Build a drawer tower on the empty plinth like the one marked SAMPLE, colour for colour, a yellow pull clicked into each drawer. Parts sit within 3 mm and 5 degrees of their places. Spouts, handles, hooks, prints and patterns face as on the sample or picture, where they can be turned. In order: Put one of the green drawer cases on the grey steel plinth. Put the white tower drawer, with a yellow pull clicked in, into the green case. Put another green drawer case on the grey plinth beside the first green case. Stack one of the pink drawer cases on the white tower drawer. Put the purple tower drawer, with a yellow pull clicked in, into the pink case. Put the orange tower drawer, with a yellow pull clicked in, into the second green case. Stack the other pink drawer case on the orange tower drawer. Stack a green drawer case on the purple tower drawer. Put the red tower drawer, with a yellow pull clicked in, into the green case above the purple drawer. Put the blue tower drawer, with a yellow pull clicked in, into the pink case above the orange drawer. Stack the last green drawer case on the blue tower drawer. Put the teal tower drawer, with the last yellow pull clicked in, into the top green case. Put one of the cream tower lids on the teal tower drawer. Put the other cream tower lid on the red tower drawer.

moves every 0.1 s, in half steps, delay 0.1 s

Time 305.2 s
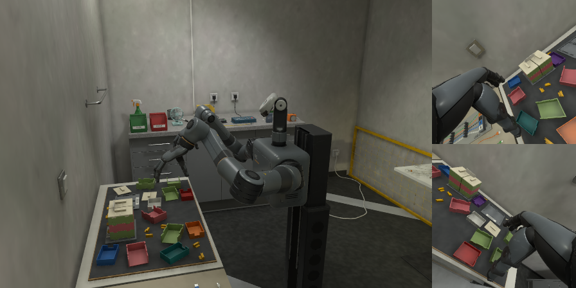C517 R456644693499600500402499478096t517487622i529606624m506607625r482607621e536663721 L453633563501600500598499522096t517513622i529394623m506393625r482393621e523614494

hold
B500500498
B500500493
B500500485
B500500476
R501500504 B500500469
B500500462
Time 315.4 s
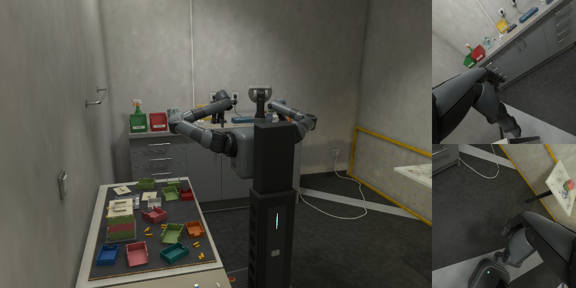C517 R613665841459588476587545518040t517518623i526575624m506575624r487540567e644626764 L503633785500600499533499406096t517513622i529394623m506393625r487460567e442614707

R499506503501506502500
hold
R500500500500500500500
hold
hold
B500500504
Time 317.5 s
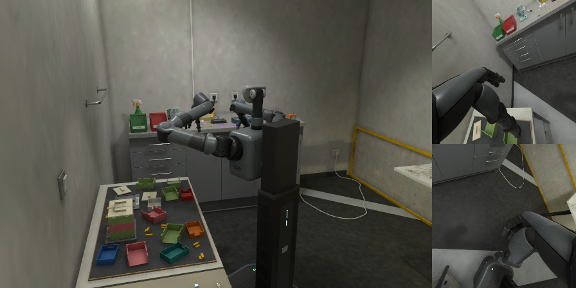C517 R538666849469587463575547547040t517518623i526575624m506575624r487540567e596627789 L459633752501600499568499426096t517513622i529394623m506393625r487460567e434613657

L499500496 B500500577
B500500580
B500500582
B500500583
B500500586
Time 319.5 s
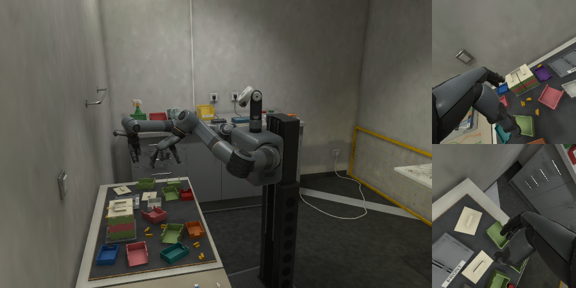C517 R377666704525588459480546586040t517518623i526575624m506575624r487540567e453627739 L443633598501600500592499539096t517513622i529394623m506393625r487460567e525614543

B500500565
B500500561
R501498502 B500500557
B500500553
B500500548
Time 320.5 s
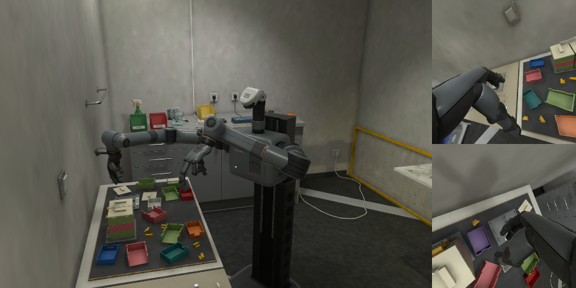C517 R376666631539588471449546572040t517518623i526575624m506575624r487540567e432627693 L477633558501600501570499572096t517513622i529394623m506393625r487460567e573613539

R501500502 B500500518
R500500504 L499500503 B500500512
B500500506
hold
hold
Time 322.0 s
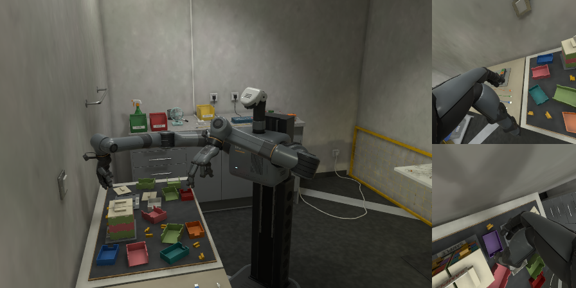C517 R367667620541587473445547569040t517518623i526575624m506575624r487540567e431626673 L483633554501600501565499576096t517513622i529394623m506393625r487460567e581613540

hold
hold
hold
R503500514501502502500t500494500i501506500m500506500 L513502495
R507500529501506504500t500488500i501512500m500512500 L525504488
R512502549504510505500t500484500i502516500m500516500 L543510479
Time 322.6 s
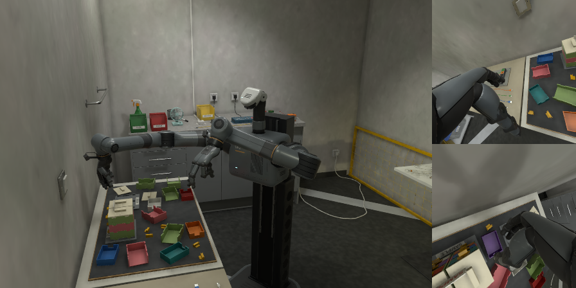C517 R367667621540588473445546570046t517516623i526578624m506578624r487540567e431627675 L485634553501600501565499576096t517513622i529394623m506393625r487460567e582614540

R516506564507512506500t500482500i501515500m500518500 L557516471500502500500
R520512580507516508500t500483500i501514501m500518500 L568524459
R524514589508518510500t500485498i501511500m500515500 L570528447500502500500
R525518598510518509500e521478597 L570534438500502500500
R525522598510518509500t500497499i500505498e528466590 L569536435500504500500
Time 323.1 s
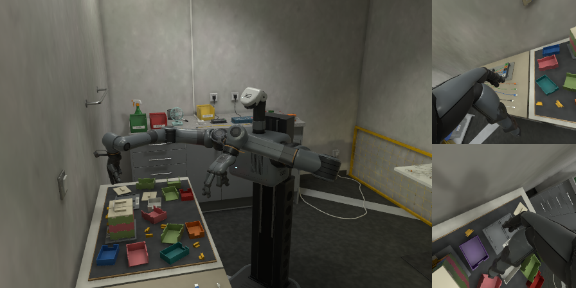C517 R372670641529592474453537580096t517489623i529601625m506604625r487540567e432626697 L501640542500600501566499575096t517513622i529394623m506393625r487460567e601617541

R523524598510520509500 L571536434
R525524598510520509500 L574536437499502498500
R524526596512518508500 L577536440
R524528596512518508500 L580536445500502500500
R522528596512518508500 L583536453
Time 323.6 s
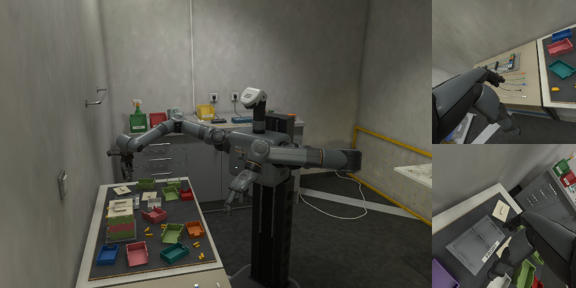C517 R378677667516596479465525590096t517488622i529601625m506606624r487540567e442616718 L521649525501600501568499573096t517513622i529394623m506393625r487460567e626614552

R522530596511518506500 L586536456500502500500
R522532596511518506500 L588538462
R522532595513518506500 L590540467500502500500e536450576
R523532592513518506500 L591540473e528458573
R523534592513518506500 L591542480500502500500e522464567
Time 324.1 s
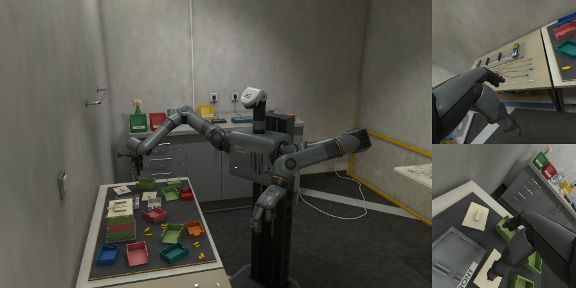C517 R384686693507599488480513597096t517488622i529601625m506606624r487540567e452605728 L544660515500600500570500572096t517513622i529394623m506393625r487460567e640600572

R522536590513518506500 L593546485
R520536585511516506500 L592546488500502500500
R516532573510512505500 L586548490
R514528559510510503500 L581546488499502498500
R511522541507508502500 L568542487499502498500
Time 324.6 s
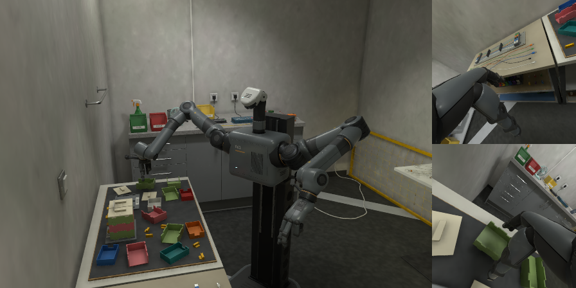C517 R389695715501600497493503600096t517488622i529601625m506606624r487540567e458599730 L568672511500600500571500571096t517513622i529394623m506393625r487460567e644592587

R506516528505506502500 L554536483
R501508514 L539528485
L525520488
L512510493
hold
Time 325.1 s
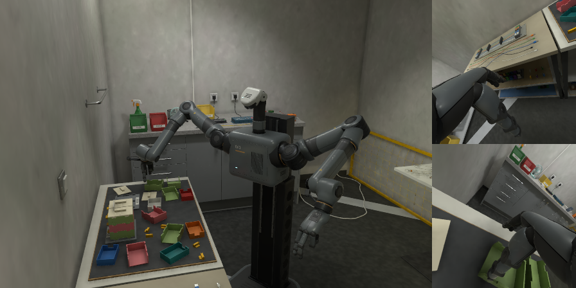C517 R390698721500600500497500600096t517488622i529601625m506606624r487540567e458599730 L580680508500600500571500570096t517513622i529394623m506393625r487460567e645592589

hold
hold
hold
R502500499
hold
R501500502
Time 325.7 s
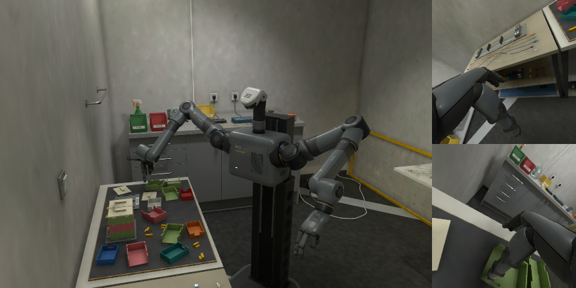C517 R390698720500600500497500600096t517488622i529601625m506606624r487540567e458599730 L580680507500600500571500570096t517513622i529394623m506393625r487460567e645592589

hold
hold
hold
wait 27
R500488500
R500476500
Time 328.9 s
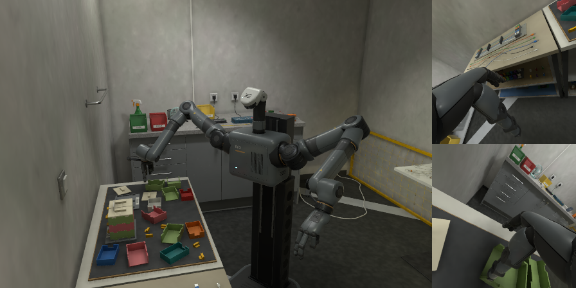C517 R390698721500600500497500600096t517488622i529601625m506606624r487540567e458599730 L580680507500600500571500570096t517513622i529394623m506393625r487460567e645592589

R500460500
R500448500
R499444498
R502448499
R500460500
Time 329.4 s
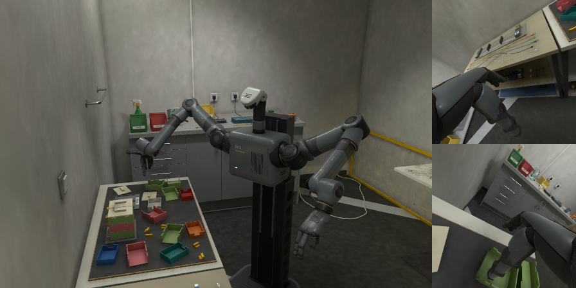C517 R390687721500600500497500600096t517488622i529601625m506606624r487540567e462594730 L580680507500600500571500570096t517513622i529394623m506393625r487460567e645592589

R498472501
hold
R500496500 L500500500
hold
R500500500
hold
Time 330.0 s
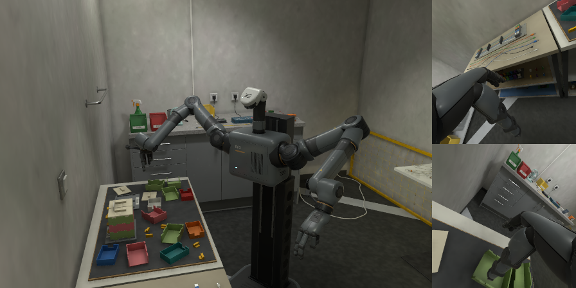C517 R390681721500600500497500600096t517488622i529601625m506606624r487540567e465591730 L580680507500600500571500570096t517513622i529394623m506393625r487460567e645592589

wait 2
R507504497e502504506
R526512490500502500500e508504510
R552522480500504500500e514502514
R571526473500504500500e519502516
R568524471500504500500e518502514
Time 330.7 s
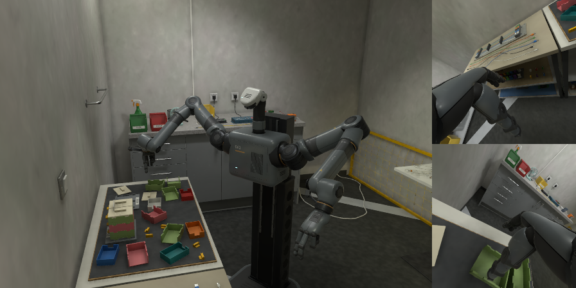C517 R396684719500600500498500600096t517488622i529601625m506606624r487540567e466592732 L580680507500600500571500570096t517513622i529394623m506393625r487460567e645592589

R548518481e510504509
R519508493
hold
hold
hold
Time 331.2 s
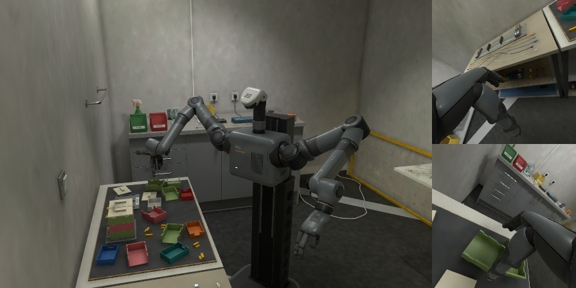C517 R406687714500600500500500600096t517488622i529601625m506606624r487540567e469592734 L580680507500600500571500570096t517513622i529394623m506393625r487460567e645592589

hold
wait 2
R500500500
hold
R502504499
R502514499
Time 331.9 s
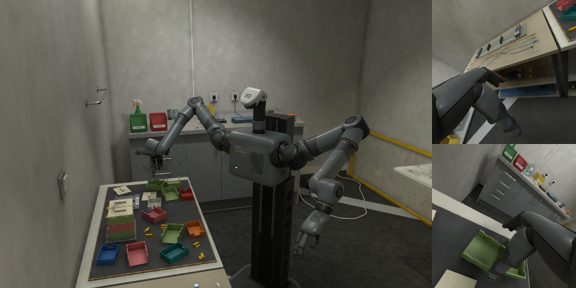C517 R406687714500600500500500600096t517488622i529601625m506606624r487540567e469592734 L580680507500600500571500570096t517513622i529394623m506393625r487460567e645592589

R500528500
R501542502
R501544502
R500534500498502501500
R500518500
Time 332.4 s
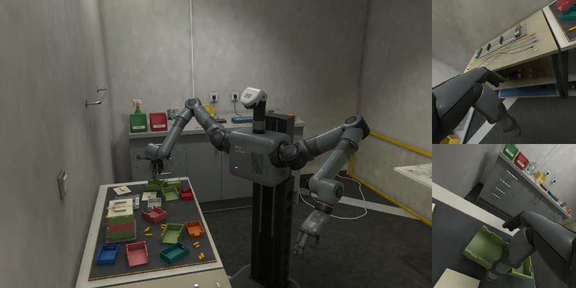C517 R406695714500600500500500600096t517488622i529601625m506606624r487540567e465595733 L580680507500600500571500570096t517513622i529394623m506393625r487460567e645592589

R500506500
hold
R500500500
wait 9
R499508498
R497518499502498499500
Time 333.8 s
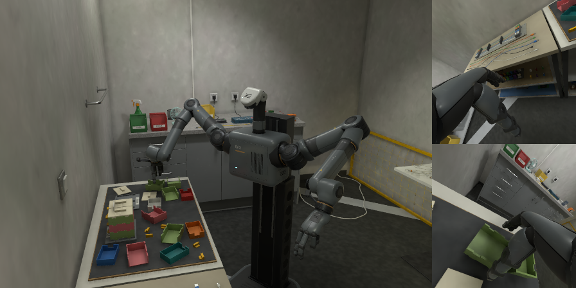C517 R406698714500600499501501600096t517488622i529601625m506606624r487540567e464596733 L580680507500600500571500570096t517513622i529394623m506393625r487460567e645592589

R497526499
R497530499
R498528501
R501524502t500508502i500499500m500497500
R501516502t500513501i499494499m500491500
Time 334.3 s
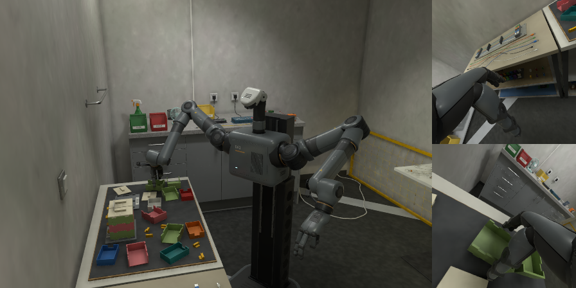C517 R406704714501600500500500600096t517488622i529601625m506606624r487540567e460599732 L580680507500600500571500570096t517513622i529394623m506393625r487460567e645592589

R500512500t500516501i499491499m500488500
Rt500512500i499493499m500488500
Rt500498500i499493499m500488500
Rt501511501i500496501m500497500r500500498
Rt501526499i499490501m500493500r500500497
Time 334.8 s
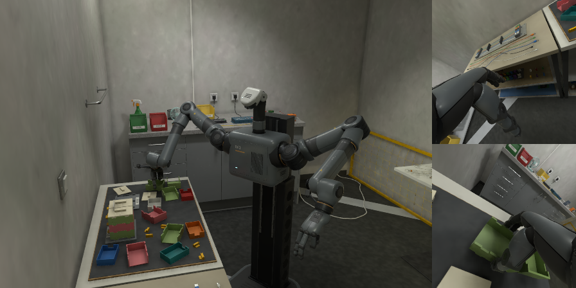C517 R406707714500600500500500600075t517501623i528593625m506593624r487540567e459600731 L580680507500600500571500570096t517513622i529394623m506393625r487460567e645592589

Rt502540496i499487501m500490499
Rt502536496i499484501m500487499r500500497
Rt503536495i499480500m500483498r500500497
Rt504535495m500482498r500500497
Rr500500497
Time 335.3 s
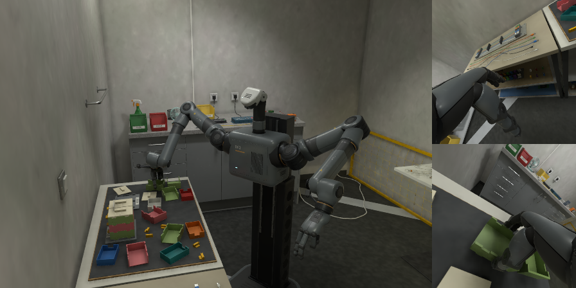C517 R406707714500600500500500600072t515505624i528593625m506593625r487540563e459600732 L580680507500600500571500570096t517513622i529394623m506393625r487460567e645592589

Rr500500497
hold
Rr500501497
R500498500
R500486500
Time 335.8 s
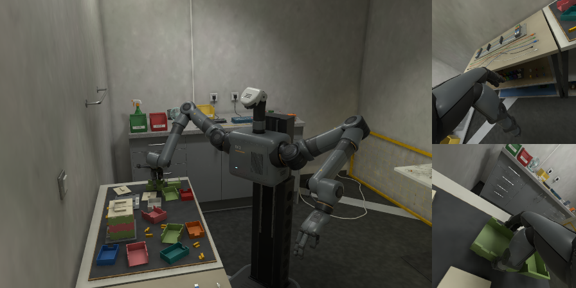C517 R406707714500600500500500600072t516505624i528593625m506593624r487541559e459600732 L580680507500600500571500570096t517513622i529394623m506393625r487460567e645592589

R500470500t505535495r500501499
R499452498500498500500
R499442496500494500500
R493450494500484500500
R489466489500474500500
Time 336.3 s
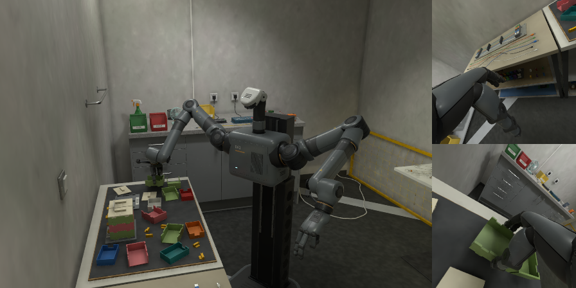C517 R405698714500600500498500600072t517504624i528593625m506593624r487542557e463596733 L580680507500600500571500570096t517513622i529394623m506393625r487460567e645592589

R486482486500468500500
R485490484500464500500
R483492485500462500500
R485494484500462500500
R485494484500462500500
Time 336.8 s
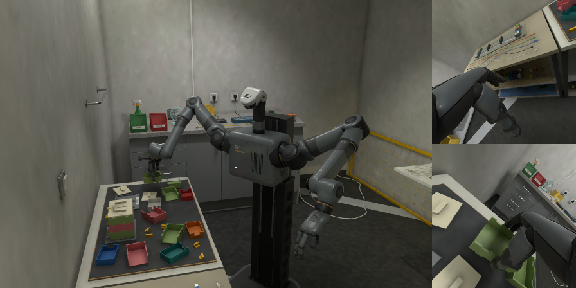C517 R402693710500600501469500595072t517504624i528593625m506593624r487542557e467592733 L580680507500600500571500570096t517513622i529394623m506393625r487460567e645592589

R485494484498462501500e515494505
R485496484498462501500
R485496484500462500500
R483496485500462500500
R485496484498462501500
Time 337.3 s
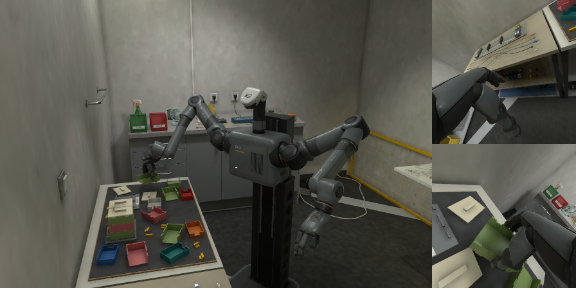C517 R398691706500600501437500578072t517504624i528593625m506593624r487542557e470590734 L580680507500600500571500570096t517513622i529394623m506393625r487460567e645592589

R485496484498462501500t502536495r500501500
R485496484500464500500
R483498485500462500500
R483498485498462501500
R485498484498462501500
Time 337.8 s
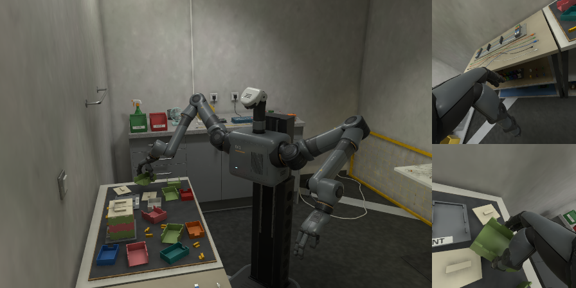C517 R394691702500600501414500551072t516505624i528593625m506593624r486543557e473588733 L580680507500600500571500570096t517513622i529394623m506393625r487460567e645592589

R485496484500462500500
R485498484500462500500
R485498484498464501500
R485498484498462501500
R483498485500462500500
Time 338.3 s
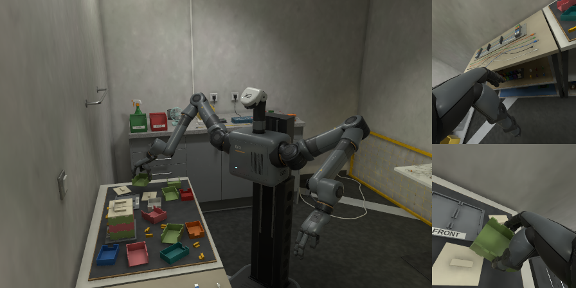C517 R390690697500600500402500518072t516505624i528593625m506593624r486543557e474587733 L580680507500600500571500570096t517513622i529394623m506393625r487460567e645592589

R483498485500462500500
R485498482498462501500
R485500484498464501500
R485500484500464500500
R485500484500462500500
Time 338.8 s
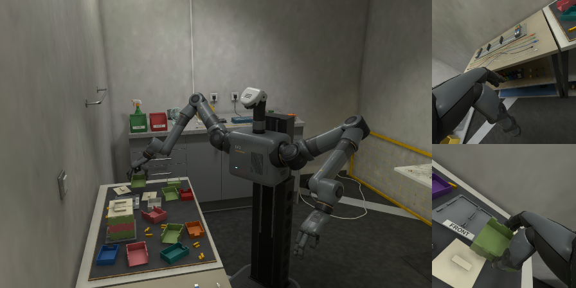C517 R385690693500600500402500482072t516505624i528593625m506593624r486543557e472588732 L580680507500600500571500570096t517513622i529394623m506393625r487460567e645592589

R485500484500462500500
R483498485500462500500
R483498485498464501500
R483500485498464501500t504535495
R483500485500462500500
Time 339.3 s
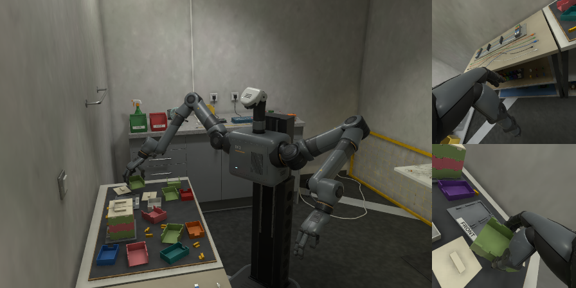C517 R381690689500600500414500449072t516505624i528593625m506593624r486543557e466586725 L580680507500600500571500570096t517513622i529394623m506393625r487460567e645592589

R483502485500462500500
R485502482498462501500
R485502482498462501500
R485500484500462500500
R485502484500462500500
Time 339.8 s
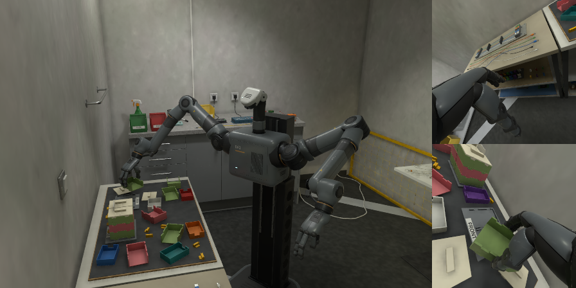C517 R377691684499600500437499422072t517504624i528593625m506593624r486543557e458589720 L580680507500600500571500570096t517513622i529394623m506393625r487460567e645592589

R485502484500462500500
R485502482500464500500
R485502482499464498500
R488502485497468499500
R489502489498474501500
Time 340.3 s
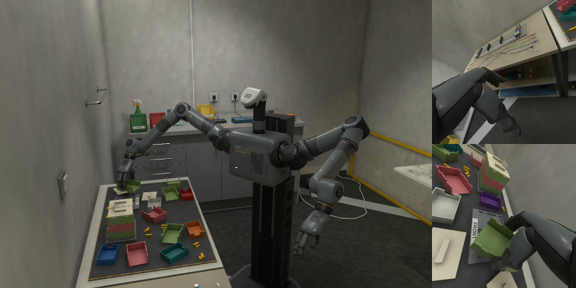C517 R373692679500600500468500405072t517504624i528593625m506593624r486543557e451601722 L580680507500600500571500570096t517513622i529394623m506393625r487460567e645592589

R491498493498478501500
R488500496500476500500e490618536
R485506484500468500500e478604500
R485512482500464500500e469582471 Le500500500
R486508480500464500500
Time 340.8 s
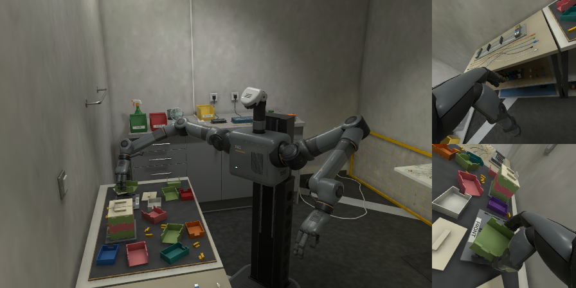C517 R370693678500600499493499400072t517504624i528593625m506593624r486543557e448626730 L580680508500600500571500570096t517513622i529394623m506393625r487460567e645592589

R489508483500468500500
R490510487501474502500
R495516491501482502500
R496520495500490500500
R499518498
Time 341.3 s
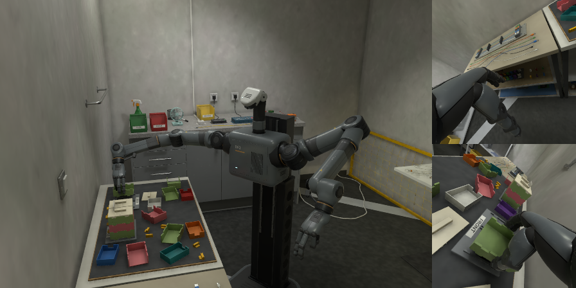C517 R367696674500600499519499402072t517504624i528593625m506593624r486543557e441638719 L580680507500600500571500570096t517513622i529394623m506393625r487460567e645592589

hold
hold
hold
hold
hold
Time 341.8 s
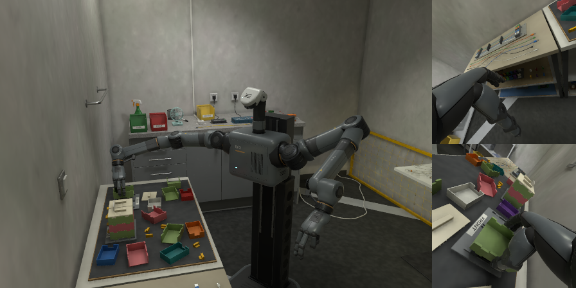C517 R367699673500600499520499402072t517504624i528593625m506593624r486543557e440640718 L580680507500600500571500570096t517513622i529394623m506393625r487460567e645592589

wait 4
R507510502
R514518503498498501500
R511516502
R504510500
R502508499
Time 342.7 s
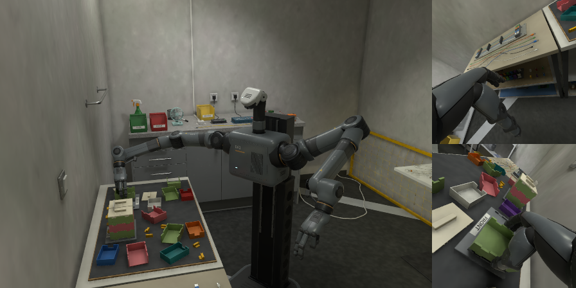C517 R368701674500600499521499402072t517504624i528593625m506593624r486543557e442640720 L580680507500600500571500570096t517513622i529394623m506393625r487460567e645592589

R500508500
R500508500
R500506500
R500506500
R500508500
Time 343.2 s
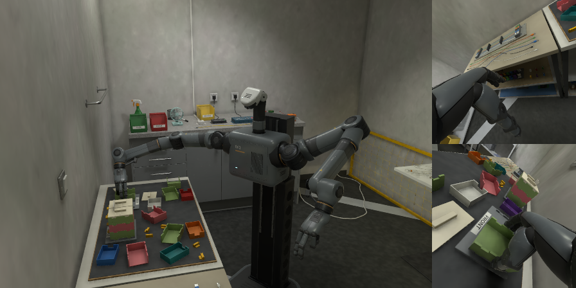C517 R368703674500600499521499402072t517504624i528592625m506593624r486543557e441641720 L580680507500600500571500570096t517513622i529394623m506393625r487460567e645592589

hold
hold
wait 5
R501504502t502518500i499490501m500492500
R501502502t500499500i500499500m500499500
Ri500501500m500501500
